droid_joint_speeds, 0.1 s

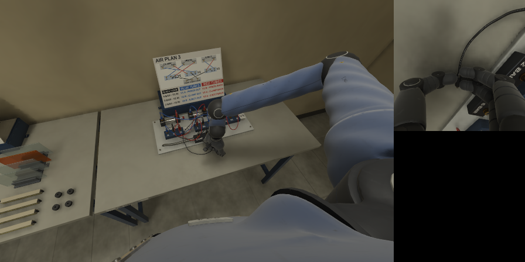R joints 75 47 -112 121 -68 -37 136, 569 -261 -7, 18 -9 -98, 89 43 13, 3, tips 0 -16 159, 15 9 160, -15 11 161. Torso joints 886. Base. Head -16 53. Camera 127 -28 830, 57 -17 -80, -28 -96 0

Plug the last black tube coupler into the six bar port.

[0.07, 0.02, 0.03, 0.08, -0.10, 0.05, 0.09, 1.00, 0.000, 0.000, 0.000, 0.000, 0.000, 0.000, 0.000, 0.000, 0.000, 0.002, 0.000, 0.000, 0.00, 0.00, 0.00]
